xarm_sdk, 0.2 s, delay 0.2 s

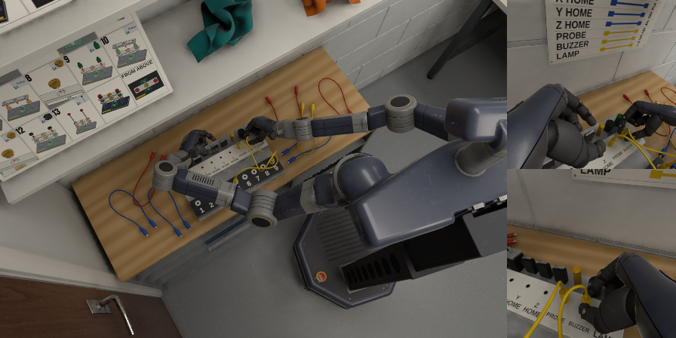R 442 372 66, -13 57 -81, 96 28 4, 1, tips 17 36 124, 18 58 126, 7 45 63, -10 43 56, -22 41 51. L 406 504 200, -2 -72 -70, -100 3 0, 12, tips 15 -28 125, 15 -66 125, 6 -43 74, -10 -40 66, -21 -39 60. Base. Camera -116 538 1444, 31 -10 -95, -30 -96 1
right.set_servo_cartesian([442.2, 372.0, 66.0, 176.9, -35.7, 107.9])
right.set_gripper_position(5)
right.move_thumb(17.0, 35.7, 123.6)
right.move_index(18.4, 57.8, 125.6)
right.move_middle(6.6, 44.6, 63.1)
right.move_ring(-10.3, 43.1, 55.6)
right.move_little(-21.8, 41.5, 50.7)
left.set_servo_cartesian([405.7, 503.7, 200.0, -180.0, -45.8, -91.9])
left.set_gripper_position(106)
left.move_thumb(14.8, -27.6, 124.8)
left.move_index(14.9, -66.1, 125.3)
left.move_middle(6.3, -43.0, 74.2)
left.move_ring(-9.6, -40.2, 66.2)
left.move_little(-20.9, -38.8, 59.9)
base.move(0.0, 0.0, 0.0)

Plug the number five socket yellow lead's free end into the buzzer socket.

right.set_servo_cartesian([442.5, 371.7, 58.0, 177.4, -34.9, 107.3])
right.set_gripper_position(3)
right.move_thumb(17.2, 58.8, 114.4)
right.move_index(20.4, 32.4, 113.7)
right.move_middle(6.5, 44.8, 63.5)
right.move_ring(-10.6, 43.4, 55.4)
right.move_little(-21.4, 41.5, 50.7)
left.set_servo_cartesian([407.0, 504.6, 199.1, -180.1, -45.8, -91.8])
left.set_gripper_position(99)
left.move_thumb(15.1, -28.2, 124.3)
left.move_index(14.7, -66.0, 124.9)
left.move_middle(6.2, -43.1, 74.0)
left.move_ring(-9.7, -40.4, 66.3)
left.move_little(-20.6, -38.7, 59.9)
base.move(0.0, -0.2, 0.0)
